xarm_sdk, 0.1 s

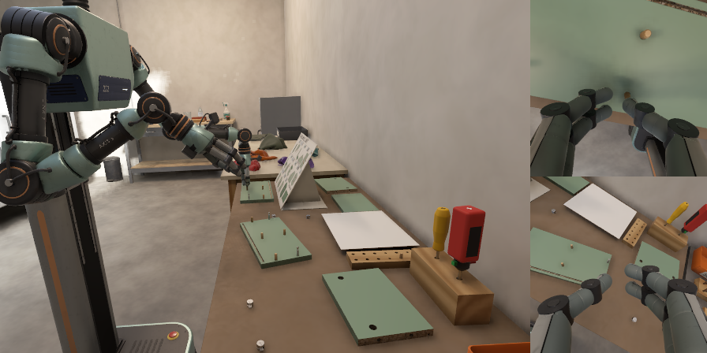R 480 -242 285, 73 12 -67, 44 -84 33, 14, tips 0 -16 145, 12 15 146, -12 15 147. L 488 460 50, 0 -1 -100, 16 -99 1, 10, tips 0 13 143, 12 -15 146, -12 -15 147. Base. Camera 522 -994 458, 4 97 -25, 100 -5 -4
right.set_servo_cartesian([480.5, -242.5, 285.0, 153.7, -41.6, 45.8])
right.set_gripper_position(94)
right.move_thumb(0.0, -16.1, 145.3)
right.move_index(11.5, 14.9, 146.4)
right.move_middle(-11.5, 15.0, 146.9)
left.set_servo_cartesian([487.6, 460.3, 50.2, 179.4, -0.1, 9.1])
left.set_gripper_position(71)
left.move_thumb(0.0, 12.9, 143.5)
left.move_index(11.5, -14.5, 146.4)
left.move_middle(-11.5, -14.7, 146.8)
base.move(0.0, 0.0, 0.0)

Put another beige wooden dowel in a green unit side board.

right.set_servo_cartesian([482.0, -241.0, 284.8, 153.6, -41.4, 45.9])
right.set_gripper_position(97)
right.move_index(11.5, 14.7, 146.4)
right.move_middle(-11.5, 14.1, 146.1)
left.set_servo_cartesian([486.1, 461.8, 39.8, 179.8, 0.1, 9.3])
left.set_gripper_position(108)
left.move_thumb(0.0, 18.7, 147.3)
left.move_index(11.5, -15.0, 146.5)
left.move_middle(-11.5, -14.3, 146.4)
base.move(0.1, 0.1, 0.0)
